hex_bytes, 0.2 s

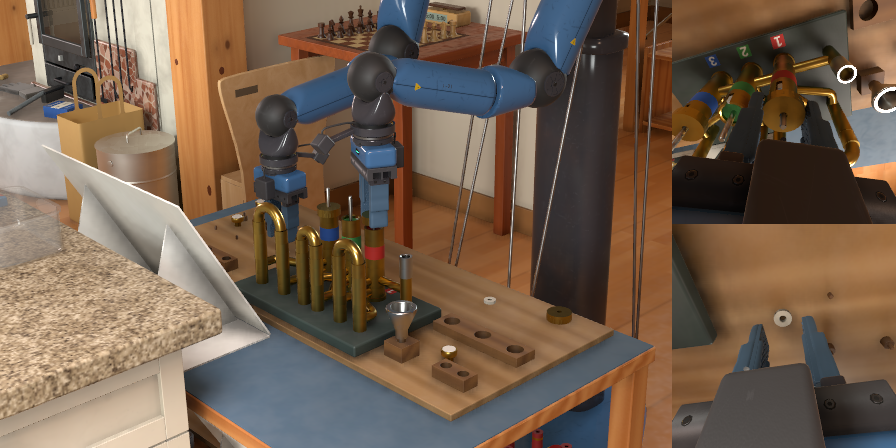R -122 773 1906, 0 100 0, -69 0 73, 35. L 41 646 1657, 0 100 0, 25 0 -97, 39. Base. Camera 829, -1 37 93, 100 3 0

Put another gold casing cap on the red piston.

800800800800800800A0A7FB802840800800800B0D800800800
